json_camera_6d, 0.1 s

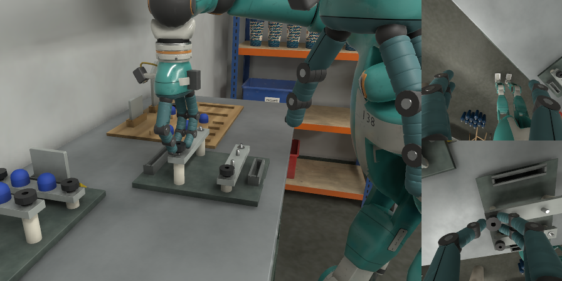R -61 4 629, 0 94 35, 42 -32 85, 18, tips 0 -17 145, 12 17 146, -12 19 146. L 120 -3 300, -2 93 36, -42 -34 84, 126, tips 0 75 145, 12 -74 147, -12 -74 147. Base. Camera 1180, 2 -93 -36
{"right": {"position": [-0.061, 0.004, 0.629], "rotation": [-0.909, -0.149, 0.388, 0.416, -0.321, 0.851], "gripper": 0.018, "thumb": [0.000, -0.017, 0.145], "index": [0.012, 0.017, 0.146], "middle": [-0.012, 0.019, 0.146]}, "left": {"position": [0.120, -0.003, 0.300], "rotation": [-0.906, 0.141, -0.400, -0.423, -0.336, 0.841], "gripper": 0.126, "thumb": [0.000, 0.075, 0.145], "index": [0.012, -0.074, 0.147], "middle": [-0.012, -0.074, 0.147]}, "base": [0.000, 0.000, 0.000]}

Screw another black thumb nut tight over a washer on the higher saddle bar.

{"right": {"position": [-0.061, 0.004, 0.629], "rotation": [-0.818, -0.206, 0.536, 0.575, -0.286, 0.767], "gripper": 0.003, "thumb": [0.000, -0.002, 0.139], "index": [0.012, 0.005, 0.142], "middle": [-0.012, 0.008, 0.142]}, "left": {"position": [0.120, -0.003, 0.299], "rotation": [-0.906, 0.141, -0.400, -0.424, -0.337, 0.841], "gripper": 0.126, "thumb": [0.000, 0.075, 0.145], "index": [0.012, -0.074, 0.147], "middle": [-0.012, -0.074, 0.147]}, "base": [0.000, 0.000, 0.000]}
